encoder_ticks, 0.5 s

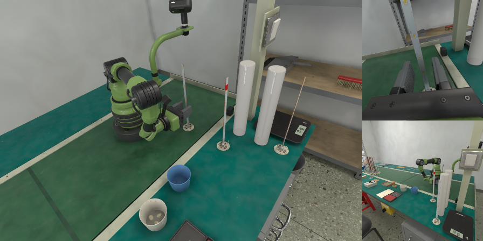R joints 16 80 129 49 101 -60, 188 127 857, 9 100 -1, 100 -9 0, 36. Camera 627 -333 1313, -55 55 -63, 75 65 -9
2234,2962,3517,2605,3202,1361,36

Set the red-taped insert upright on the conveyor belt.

2363,2680,3563,2557,3022,1694,36
